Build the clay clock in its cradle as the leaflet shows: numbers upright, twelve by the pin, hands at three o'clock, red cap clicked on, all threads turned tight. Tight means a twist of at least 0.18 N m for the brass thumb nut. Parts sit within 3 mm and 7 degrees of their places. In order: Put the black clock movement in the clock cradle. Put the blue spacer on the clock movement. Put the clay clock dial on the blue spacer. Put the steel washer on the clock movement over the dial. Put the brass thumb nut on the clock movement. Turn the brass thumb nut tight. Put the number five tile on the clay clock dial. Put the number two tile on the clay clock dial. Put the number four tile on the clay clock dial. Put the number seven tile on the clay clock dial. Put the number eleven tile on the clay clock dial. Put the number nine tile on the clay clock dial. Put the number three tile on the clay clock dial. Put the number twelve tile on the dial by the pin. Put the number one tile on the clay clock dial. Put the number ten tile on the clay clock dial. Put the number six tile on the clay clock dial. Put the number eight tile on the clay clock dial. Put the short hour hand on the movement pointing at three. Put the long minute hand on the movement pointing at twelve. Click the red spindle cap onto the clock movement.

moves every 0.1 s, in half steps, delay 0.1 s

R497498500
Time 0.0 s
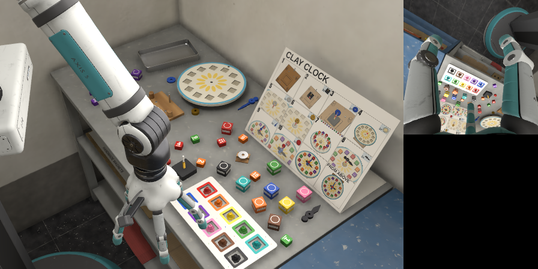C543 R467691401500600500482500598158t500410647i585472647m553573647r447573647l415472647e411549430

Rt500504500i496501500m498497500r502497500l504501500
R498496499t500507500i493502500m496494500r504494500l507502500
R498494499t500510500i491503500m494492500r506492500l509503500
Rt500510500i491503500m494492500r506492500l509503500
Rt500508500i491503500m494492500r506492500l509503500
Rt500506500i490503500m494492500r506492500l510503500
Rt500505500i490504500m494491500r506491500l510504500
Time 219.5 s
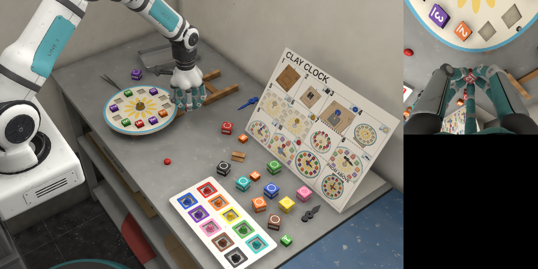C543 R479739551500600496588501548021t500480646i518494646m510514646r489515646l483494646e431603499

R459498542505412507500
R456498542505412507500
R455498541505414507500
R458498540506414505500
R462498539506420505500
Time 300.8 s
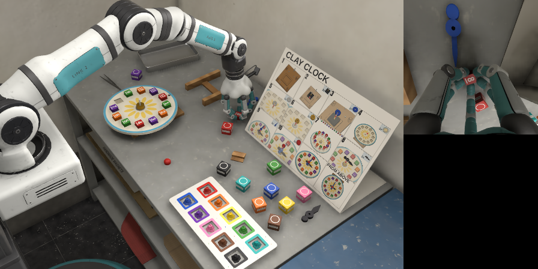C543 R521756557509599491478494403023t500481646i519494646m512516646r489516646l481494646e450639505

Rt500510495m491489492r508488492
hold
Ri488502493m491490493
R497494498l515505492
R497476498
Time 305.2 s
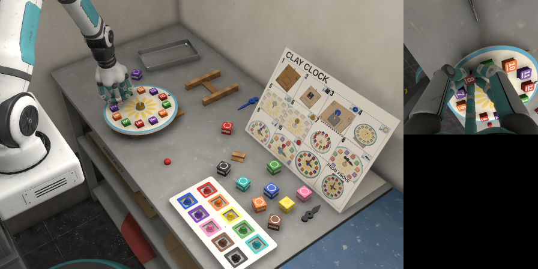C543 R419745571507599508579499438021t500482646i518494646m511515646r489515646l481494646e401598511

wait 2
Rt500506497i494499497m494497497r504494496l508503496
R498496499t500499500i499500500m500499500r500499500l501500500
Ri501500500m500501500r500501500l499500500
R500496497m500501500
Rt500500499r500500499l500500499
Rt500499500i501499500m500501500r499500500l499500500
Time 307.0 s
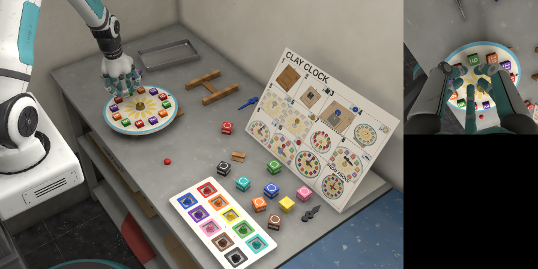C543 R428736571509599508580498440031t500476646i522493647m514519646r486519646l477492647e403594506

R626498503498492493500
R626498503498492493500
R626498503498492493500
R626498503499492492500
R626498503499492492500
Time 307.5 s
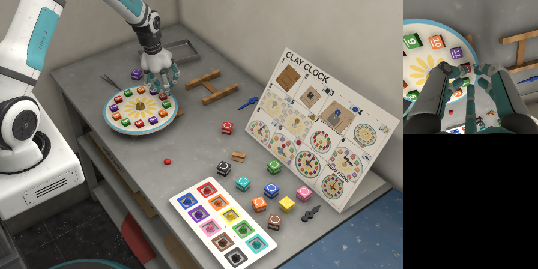C543 R462735573512599507584493446032t500476646i522493647m514519646r486519646l477492647e418601506

R626498503498490493500
R626498503498490493500
R624498502498492493500
R624498502498492493500
R623498503501492493500
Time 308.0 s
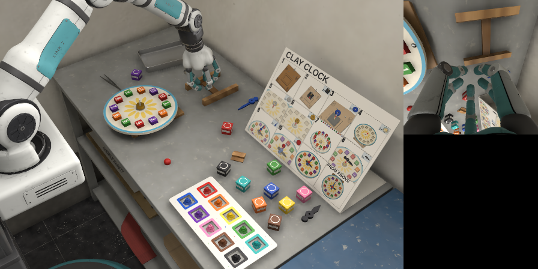C543 R496735574517598506588487454032t500476646i522493647m514519646r486519646l477492647e433613507

R616500503501492493500
R604502501498494493500
R586508502498494496500
R570516502499496494500
R547524499
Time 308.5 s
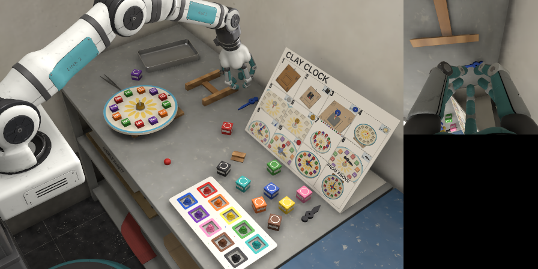C543 R526736576521598505590483460032t500476646i522493647m514519646r486519646l477492647e445633507

R525526497500498497500
R511516499
hold
hold
hold
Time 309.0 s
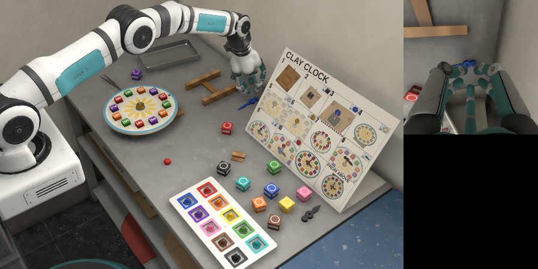C543 R533742576523597505590481462032t500476646i522493647m514519646r486519646l477492647e449643508

hold
hold
hold
R501506498t500503500i497501500m498498500r502498500l503501500
R506514499t500506500i495502500m496495500r504495500l506502500
R507518501t500509500i495502500m496495500r506493500l509503500
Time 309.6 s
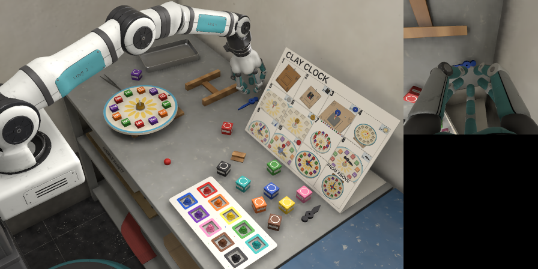C543 R533743576523597505590481461029t500478646i521493647m513518646r486518646l478493647e449644508

R507516501t500505500i494502500m497496500r503496500l505502500
R507516501t500505500i494502500m497496500r503496500l505502500
R508516499t500502499i495501498m498496498r502497498l504502498
R508516499t500506497i491503495m495492495r506492495l510503495
R506514499t500501500i498500500m500499500r500499500l501500500
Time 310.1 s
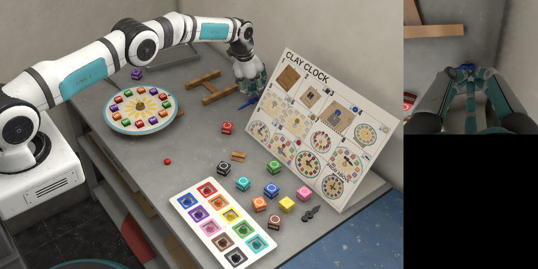C543 R536748577523597505590481461012t500486646i513496646m508511646r492511646l487496646e450653508

R503510500t500503499i495502498m497497499r502497499l504501498
Rt500501500i497501499m499499500r501499500l502501499
Rt500499501i502500501m501501501r499501501l499500501
Rt500500501i500500501m501501501r499501501l499500501
R498496496i499500500r500499500
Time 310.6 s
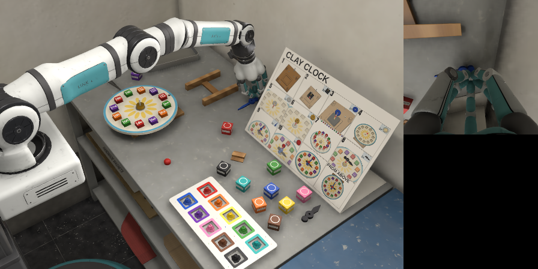C543 R537750577523597505590481461010t500487646i512496646m508511646r492511646l488496646e450658508

Rt500505498i493502497m496495497r504495497l506502497
Rt500502500i499500500m499498500r501498500l502500500
Rt500503498i496501498m498497498r502497498l504501498
R500504497t500501500i500500501m500500501r500500501l500500501
R500512497m499499500
R500518497
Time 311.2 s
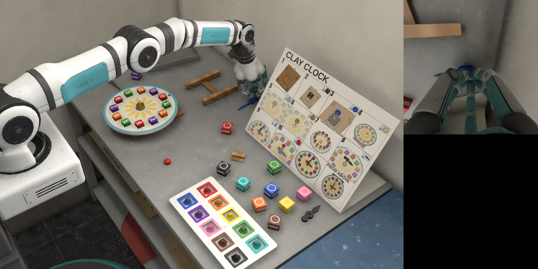C543 R537750577523597505590481461008t500488647i511497647m507510646r493510646l489496646e450658508

R500516497r501499500
R500510497i499500499
R498506496
R498504496l501500499
R498506496
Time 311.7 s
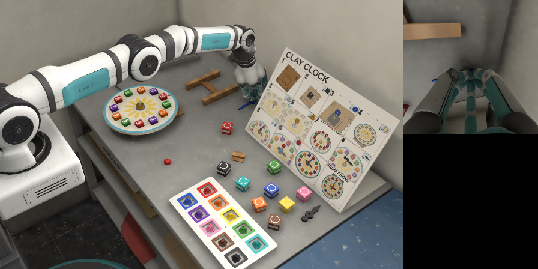C543 R537754578523597505590481461008t500488647i511497647m507510647r493510647l488497647e450664508

R498508496l501500499
R497506495l501500500
hold
hold
R492506491l501499500
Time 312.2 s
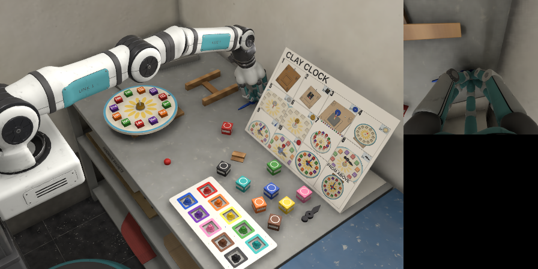C543 R537754578523597506590481461008t500490646i511497647m507510647r493510647l489497647e450665508

R484506488t500499500
R480506484
R480504484
R481504485t500499501
R481504485t500499501
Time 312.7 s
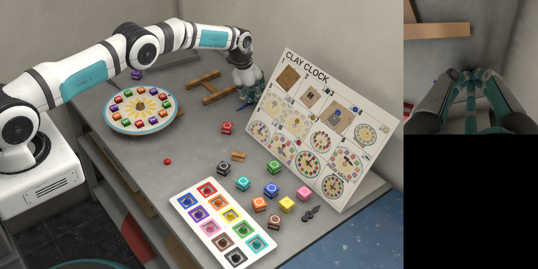C543 R534754576523597506590481461008t500490646i511497647m507510647r493511647l489497647e450655508

R481504485
R481504485t500498501
R481504485
R480504484t500498502
R478504485
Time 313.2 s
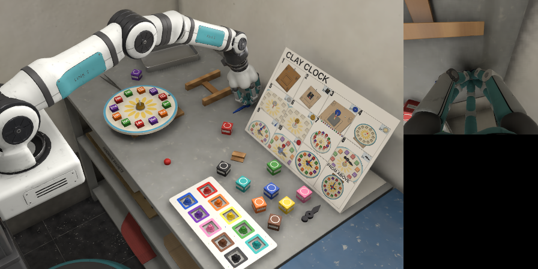C543 R530754573523597506590481461008t500490646i511497647m507510647r493511647l489497647e449646508

R480504487
R481504485
R481506485t500497501
R481506485
R481504485t500496501
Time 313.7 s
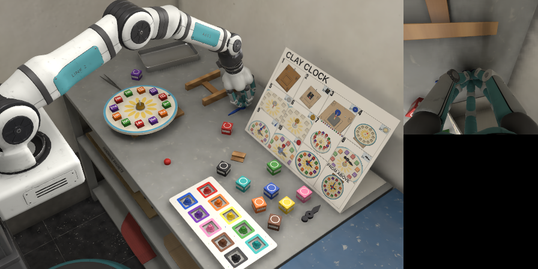C543 R526754570523597506590481461008t500490647i511497647m507510647r493511648l489497647e448639507

R487504487
hold
Rt500497502
hold
hold
R498484493t500495502i501499500m500500499r500500499l499499500
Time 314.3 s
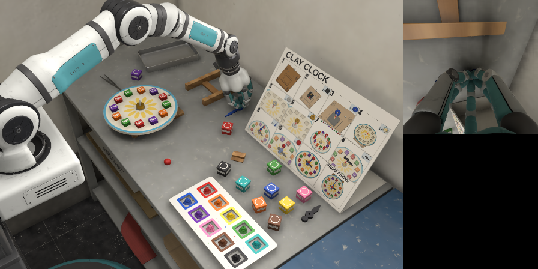C543 R524754569523597506590481462008t500489646i511497647m507510647r493510648l489497647e447637507

R496462486t500491502i504498500m502503500r498503499l496498500
R495440465t500491500i507498499m504506500r496506499l493498499
R490436438t500492499i510497500m506508500r494508500l490497500
R484454411500500503500
R479478389
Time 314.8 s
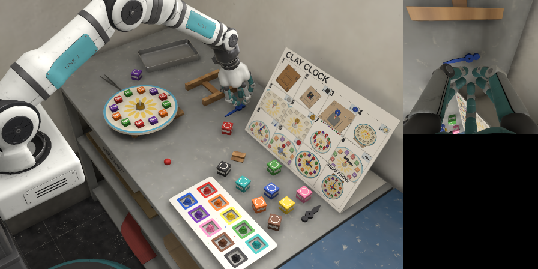C543 R522743560523597506590481462026t500477647i519494646m512516646r489516646l481494646e446624503

R476492379499500504500t500499499r498502500
R478496377m501501500
R480498377498500503500
R485498378
R498498378499500504500
